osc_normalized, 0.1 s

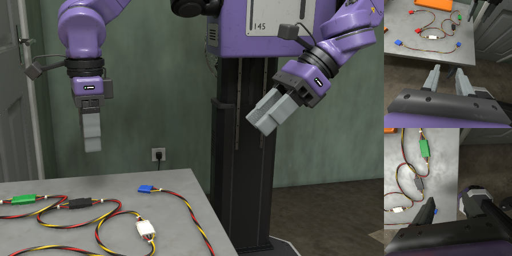R 416 -505 890, -1 0 -100, -99 -16 1, 65. L 530 -211 939, -2 -70 -71, -100 3 0, 39. Camera 1122 -460 1115, -94 20 -28, 21 98 1

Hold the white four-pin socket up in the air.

[0.138, 0.058, -0.016, 0.000, 0.000, 0.260, -0.30, -0.003, -0.079, -0.023, -0.079, -0.027, 0.176, 0.17]
